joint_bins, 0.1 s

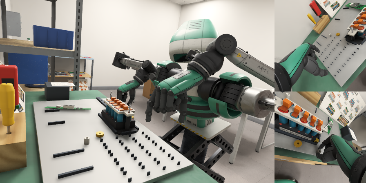R joints 121 47 -90 139 68 -100 105, 429 -98 37, 1 0 -100, 97 -26 1, 2, tips 15 34 124, 16 59 126, 6 44 70, -10 40 61, -21 40 55. L joints 129 78 -83 117 93 -78 21, 511 270 146, 0 1 -100, -94 34 0, 53, tips 16 -1 125, 15 -93 125, 6 -43 74, -10 -41 66, -22 -39 59. Torso joints 122. Base. Camera 821 587 313, -54 -81 -24, -84 52 13

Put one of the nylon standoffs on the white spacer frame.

135 128 132 123 137 128 121 0 128 128 128 128 128 128 128 128 127 128 128 127 128 128 127 128 128 128 128 128 128 128 142 128 128 128 128 128 128 128 128 128 128 128 128 128 128 128 128 128 128 128
